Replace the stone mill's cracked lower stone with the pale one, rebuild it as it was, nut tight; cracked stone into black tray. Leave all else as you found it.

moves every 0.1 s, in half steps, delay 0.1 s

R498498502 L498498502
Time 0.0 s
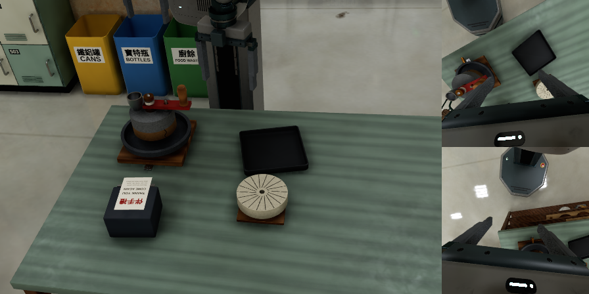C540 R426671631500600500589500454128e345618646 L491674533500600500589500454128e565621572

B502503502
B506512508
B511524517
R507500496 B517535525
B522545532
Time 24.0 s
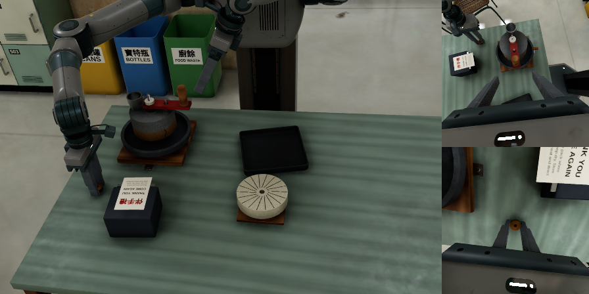C540 R393733500500600500482500402029e379658584 L472674538456589508519500598094e586597543

R502498502500500500540
R502496502500500500540
R502496502500500500540
R504494502500500500535
hold
hold
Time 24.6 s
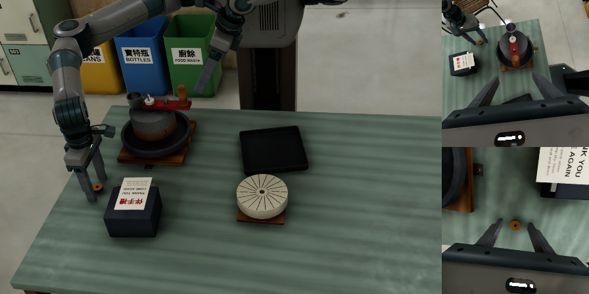C540 R393732500500600500482500402087e379658584 L472674538456589509519500598094e586597543

R502496502
R502492502
R502482502
R502456502
R502428502
R504402504e502448502
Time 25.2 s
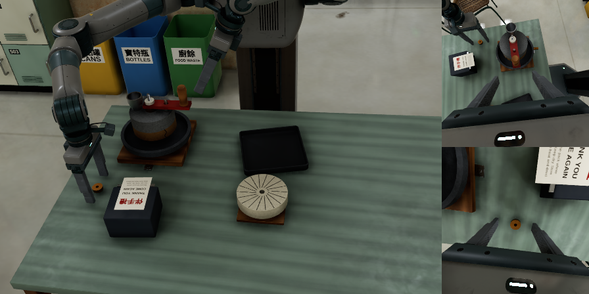C540 R393730500500600500482500402094e378657584 L472674538456589509519500598094e585597543

R505386510e502442500
R508382523
R515382535500500498500
R526390556497500488500
R538396575496500478500 L500500502
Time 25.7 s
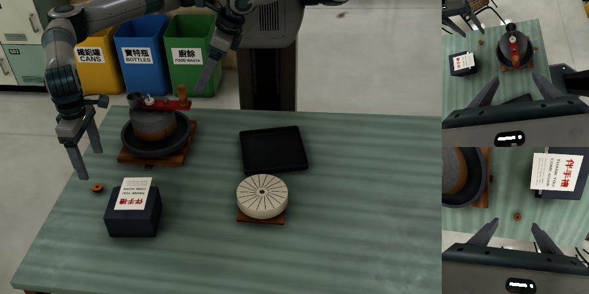C540 R394709502500600500482500402094e377646586 L472674538456589509519500598094e586597543

R544408596494500469500 L487504507
R553418611495500465500 L469510512
R557430619495500465500 L444518518
R560438625495500463500e443506606 L424526522
R562448627495500463500e447512610 L412534525500498500500
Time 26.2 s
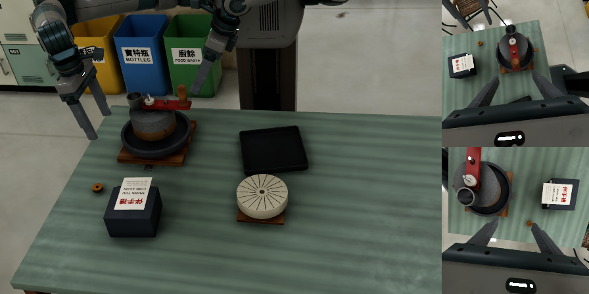C540 R403690521519598496482499402094e365642603 L468675539456589509519500598094e581597542

R562462627495500461500e451520616 L410542525
R557494615497498466500e459530605 L420554524
R548530596498498472500 L436568519
R535566567 L457580513
R523588540501500490500 L475588508
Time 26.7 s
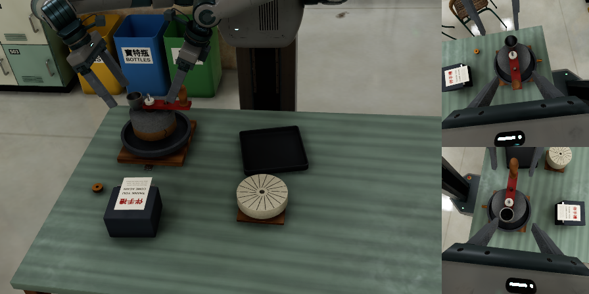C540 R415686547542590492482499402094e355648629 L449687544456590508518500598094e560601541

R513592519 L490586505e465534489
R505584508 L498580504e471532490
R506564504 L498562502e477526492
R510544503 L494544504
R518526499 L488524505
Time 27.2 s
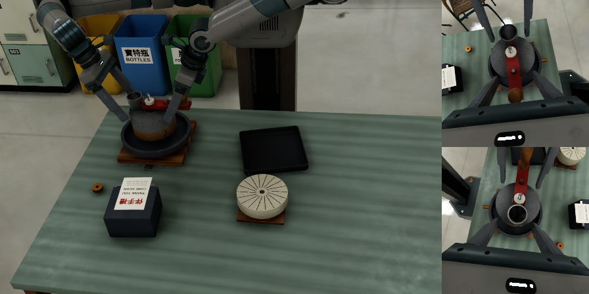C540 R417703550545589492482500402094e354653633 L447702545456589508518500598094e555606539

R526510498 L479510506
R528502496 L475502506
R532500497 L473500510
R532500497 L471500510
hold
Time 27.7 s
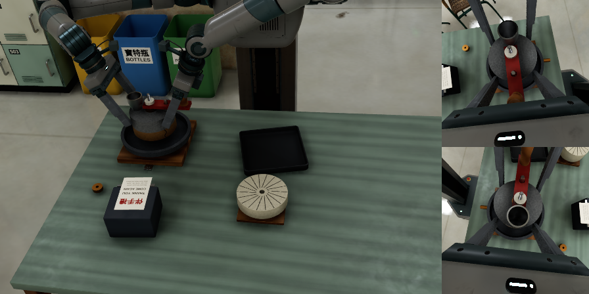C540 R418706550543590492481500402096e354654632 L445706545457590508518500598096e551608540

hold
L473498510501500508496
hold
hold
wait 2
R530494500 L475486510
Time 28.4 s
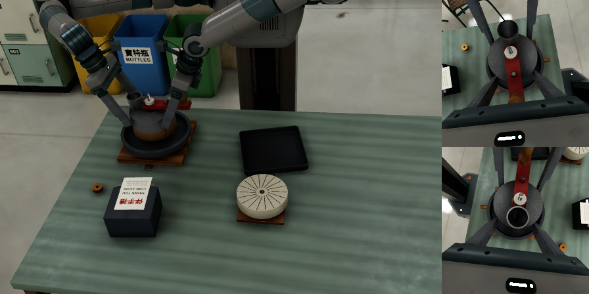C540 R419706550541591492481500402097e354654631 L445706545459591508518500598097e550608540

R530488500 L475476512
R530480502 L475466512
R530468502 L475454512
R532444501 L477432512
R532422501e503478490 L477412510
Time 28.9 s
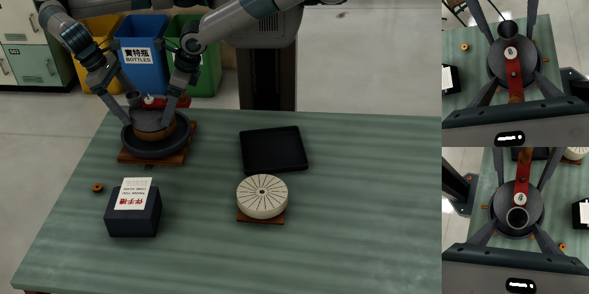C540 R419704550541591493481501402097e354653631 L445703545461592508518499598097e549606541

R530406498e505470484 L475398510
R530400498 L475392510
R530398498 L475390510
R532402499 L477392508
R550412496 L496404506e532478507
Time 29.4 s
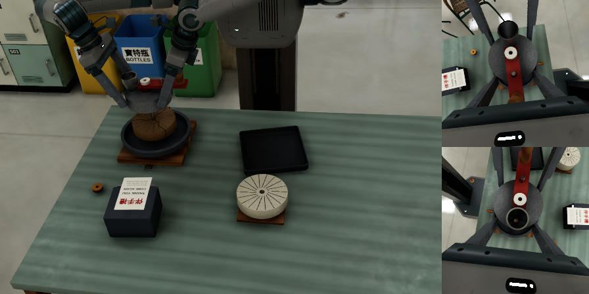C540 R419687550541591493481501402097e355647629 L445686545461592507518500598097e553600543

R575430492 L520424504e550482500
R609462489 L554458500e577490492
R636492485 L581490496e596502484
R652516484497498490506 L597514494e608514481
R656524482 L603522494e614520481
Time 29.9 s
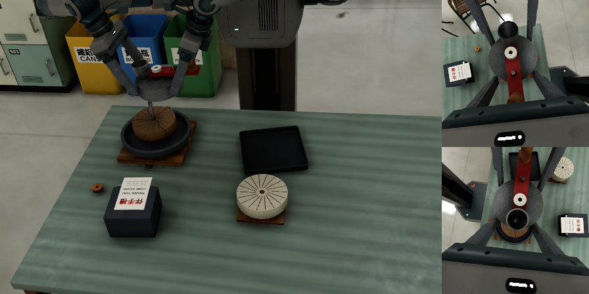C540 R432680548540591493481501402097e358643621 L458678543460591507518500598098e565595544

R658526485 L603524496e616524485
R656526484 L603524496e615528489
R658526485 L603524496e617532493
R658526483 L605526494e619538497
R658528483 L605526494e620542502
